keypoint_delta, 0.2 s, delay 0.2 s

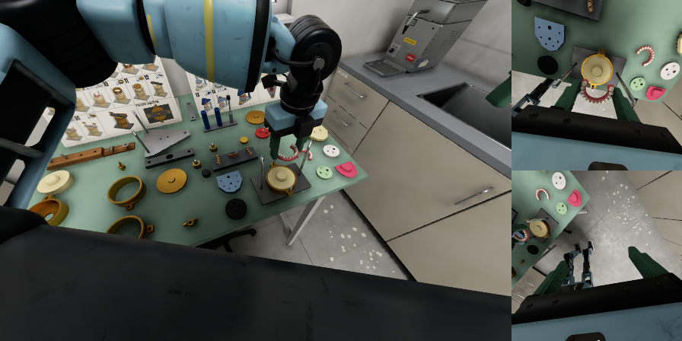R 347 107 179, 0 100 0, 99 0 -14, 110. L 76 306 286, -1 100 0, 92 1 39, 59. Base. Head 8 54. Camera 1340, 0 81 59, 100 0 0

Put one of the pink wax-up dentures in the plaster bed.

R499500500 L500553499494499499509500505 B500500500 E499500
